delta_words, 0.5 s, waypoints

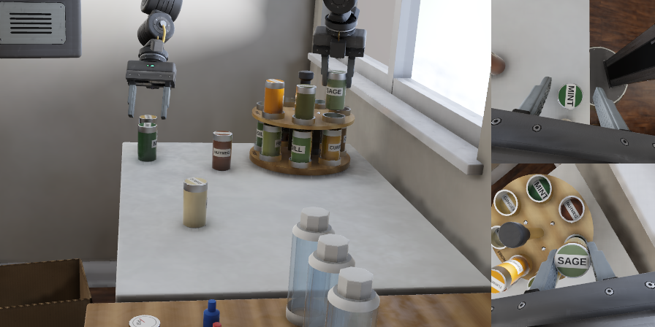R 222 301 1614, 6 96 29, 98 0 -20, 43. L -207 399 1623, -2 83 -56, -100 0 2, 64. Camera 514, 2 30 95, 100 -5 0

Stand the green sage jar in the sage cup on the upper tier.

R right 1 down 6 away 1 tipaway 0 close 8 L right 0 ccw 1
